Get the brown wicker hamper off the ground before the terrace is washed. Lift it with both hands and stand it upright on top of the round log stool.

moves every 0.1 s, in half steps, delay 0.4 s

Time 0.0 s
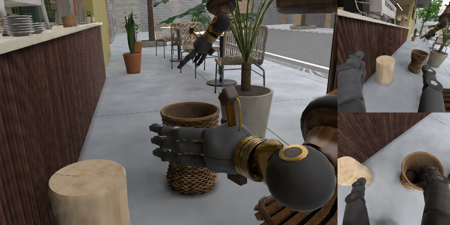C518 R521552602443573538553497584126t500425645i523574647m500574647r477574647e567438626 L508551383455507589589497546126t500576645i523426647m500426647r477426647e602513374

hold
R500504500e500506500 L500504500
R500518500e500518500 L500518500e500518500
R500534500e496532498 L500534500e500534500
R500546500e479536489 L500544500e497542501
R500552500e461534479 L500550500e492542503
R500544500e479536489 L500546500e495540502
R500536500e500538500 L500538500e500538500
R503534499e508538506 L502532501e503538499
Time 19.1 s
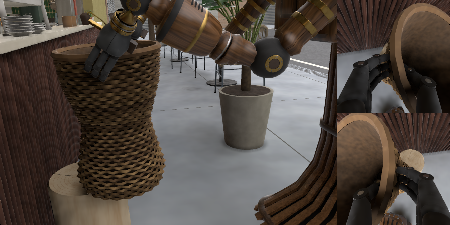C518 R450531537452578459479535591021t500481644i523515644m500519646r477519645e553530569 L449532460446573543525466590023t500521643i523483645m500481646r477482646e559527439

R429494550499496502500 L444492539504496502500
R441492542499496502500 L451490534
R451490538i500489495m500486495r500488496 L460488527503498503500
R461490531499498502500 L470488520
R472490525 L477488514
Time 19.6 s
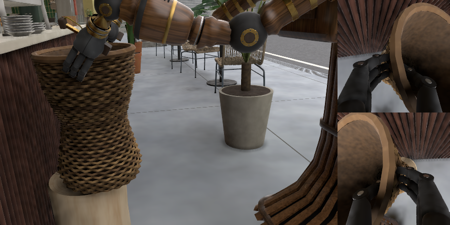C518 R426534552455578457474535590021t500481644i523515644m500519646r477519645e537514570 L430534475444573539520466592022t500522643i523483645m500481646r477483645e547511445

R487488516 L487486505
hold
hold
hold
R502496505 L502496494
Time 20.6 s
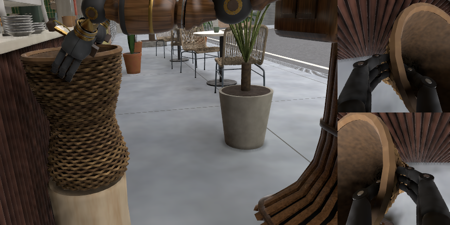C518 R414536559455578456472534590021t500481644i523515644m500519646r477519645e525494568 L420537482443573538518466592022t500522643i523483645m500481646r477483645e538494446

R502502505 Lr500513496
hold
hold
hold
Rt500515494i500495498m500493498r500494499 Lt500487495i500506498m500508497r500506498
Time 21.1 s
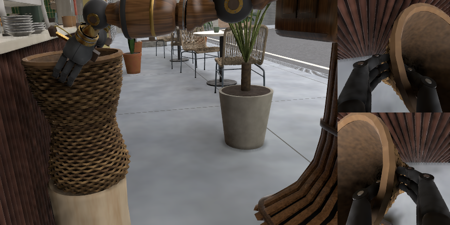C518 R414539560455577456472535589021t500481644i523515644m500519646r477519645e525493567 L420539483443572538518466592023t500522643i523483645m500482646r477483645e538493446

Rt500500499i500499500m500499500r500499500 L499500491t500500499i500501500m500501500r500501500
Rt500498500i500502500m500501500r500501500 Lt500501500i500498500m500498500r500498500
Rt500498500i500503500m500503500r500503500 Lt500501500i500497500m500497500r500497500
R500498500t500498500i500505500m500504500r500504500 Lt500501500i500495500m500495500r500495500
Rt500493500i500510501m500508500r500509500 L500500494502500501500t500506500i500489501m500490501r500489501
Rt500490500i500511502m500508500r500509500 Lt500508500i500489501m500490501r500489501
Ri500510502 L500498496t500508501i500491501r500491501
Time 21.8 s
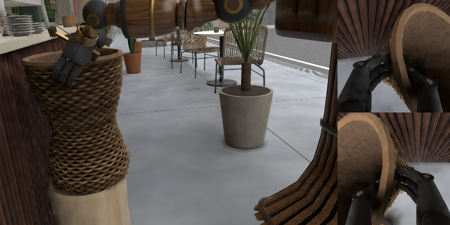C518 R414539560455577456472535589024t500478644i523514644m500520646r477519646e525493568 L420539482443572538519466592026t500525644i523483645m500481646r477483645e538494446

Rt500495501r500504501 Lt500506501
Ri500504501m500502501 Lt500505500i500497500m500498500
R503486503t500492501i500510501m500509501r500508501 L503484497t500512499i500490500m500490500r500490500
R509464510t500489500i500513500m500512500r500511500 L510464491t500512499i500489500m500489500r500489500
R515444517i500511500 L519446486t500505500m500490500
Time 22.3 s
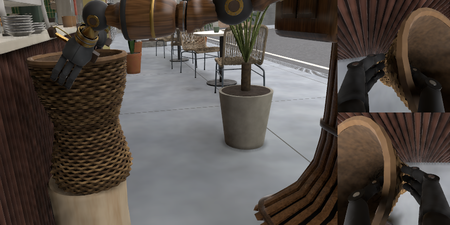C518 R414539560455577455472535589041t500470644i523526645m500529646r477529646e524493568 L420539482442572539519465592046t500534644i523471646m500471646r477471646e538494445

R518432523i500506500 L526432480i500495500m500495500r500495500
R525428532 L530428469
R534430543m500501500 L538430457t500498500
R544442555 L544442447
R551460565 L549460436
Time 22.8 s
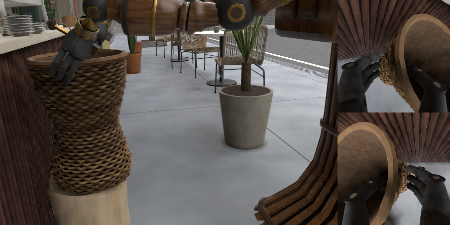C518 R416532562455577455472535589062t500460645i523539646m500539647r477539647e526495570 L422532480442572539519465592068t500546644i523460646m500460647r477460646e540499446

R554474568 L552476429
R554484568 L553486427
R551492563 L548492433
R545494554 L542496442
R529496538 L528498460
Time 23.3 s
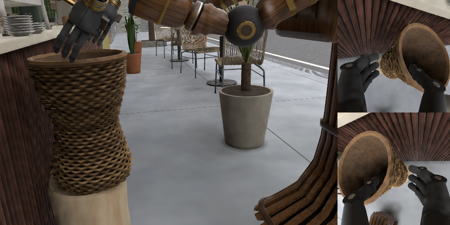C518 R428515577455577456472535589067t500457645i523541647m500542646r477541646e534498585 L434515465442571539519465592068t500544645i523458646m500458647r477458646e546511441

R513498516 L512500481
R503500503
L498500499
R500500500
hold
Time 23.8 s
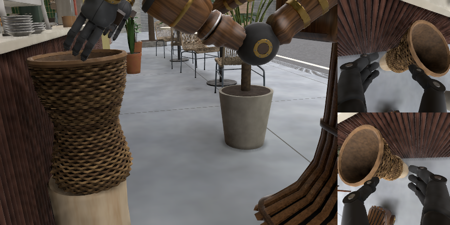C518 R439513591455577455472535589067t500457645i523541647m500542646r477541646e542500596 L445513450442571539519465592068t500544644i523458646m500458647r477458646e551518433

hold
hold
hold
hold
hold
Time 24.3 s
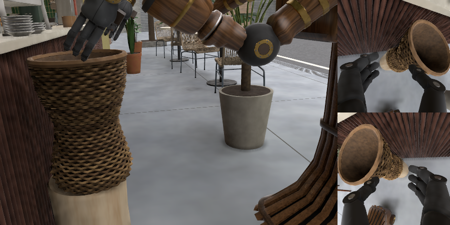C518 R439513591455577455472535589067t500457645i523541647m500542646r477541646e542500596 L445513450442572539519465592068t500544644i523458646m500458647r477458646e550518433

hold
hold
hold
hold
hold
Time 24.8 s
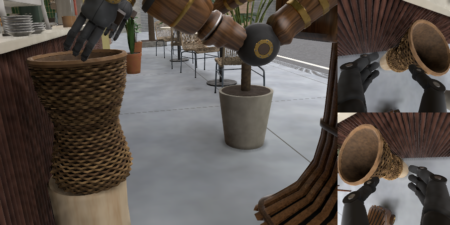C518 R439513591455577455472535589067t500457645i523541647m500542646r477541646e542500596 L445513450442572539519465592068t500544644i523458646m500458647r477458646e550518433

hold
hold
hold
hold
hold
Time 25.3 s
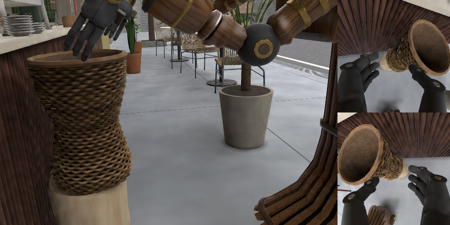C518 R439513591455577455472535589067t500457645i523541647m500542646r477541646e542500596 L445513450442572539519465592068t500544644i523458646m500458647r477458646e550518433

done
